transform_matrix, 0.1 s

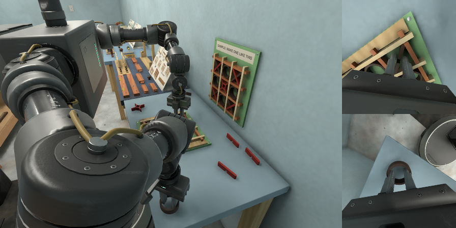R 361 -397 37, 0 1 -100, -81 58 0, 24. L 480 52 29, 0 0 -100, 82 -58 0, 18. Base. Camera 335 -702 563, 11 83 -55, 99 -16 -3
right matrix: -0.581 -0.814 -0.001 0.361 -0.814 0.581 0.006 -0.397 -0.005 0.004 -1.000 0.037; gripper: 0.024
left matrix: 0.576 0.818 -0.001 0.480 0.818 -0.576 0.001 0.052 0.000 -0.002 -1.000 0.029; gripper: 0.018
base: 0.000 0.000 0.000

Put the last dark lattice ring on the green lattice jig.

right matrix: -0.581 -0.814 -0.002 0.361 -0.814 0.581 0.005 -0.384 -0.003 0.005 -1.000 0.059; gripper: 0.027
left matrix: 0.575 0.818 0.000 0.479 0.818 -0.575 0.001 0.053 0.001 0.000 -1.000 0.031
